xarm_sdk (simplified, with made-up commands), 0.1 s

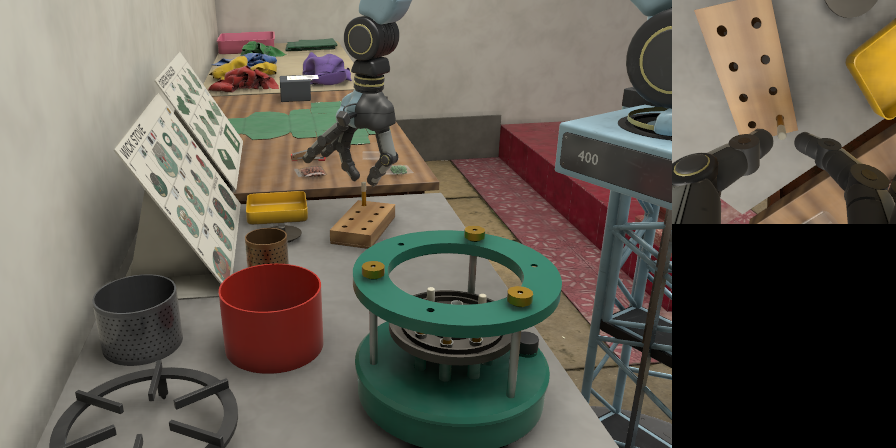R 258 -539 102, 3 -7 -100, 39 -92 8, 21, tips 0 -23 176, 30 124 157, 0 21 178, -30 123 159. Base. Camera 966 553 540, -46 -79 -39, -86 51 -3
arm.set_servo_cartesian([258.0, -538.8, 101.7, 175.7, -0.3, 23.1])
arm.set_gripper_position(117)
arm.move_thumb(0.0, -23.2, 175.6)
arm.move_index(30.3, 124.4, 156.9)
arm.move_middle(0.0, 21.0, 177.7)
arm.move_ring(-30.3, 122.6, 158.9)
base.move(0.0, 0.0, 0.0)

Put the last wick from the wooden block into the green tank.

arm.set_servo_cartesian([258.0, -539.0, 87.5, 175.6, -0.3, 23.1])
arm.set_gripper_position(73)
arm.move_thumb(0.0, -19.3, 175.6)
arm.move_index(30.3, 124.5, 156.9)
arm.move_middle(0.0, 17.0, 177.7)
arm.move_ring(-30.3, 125.2, 156.4)
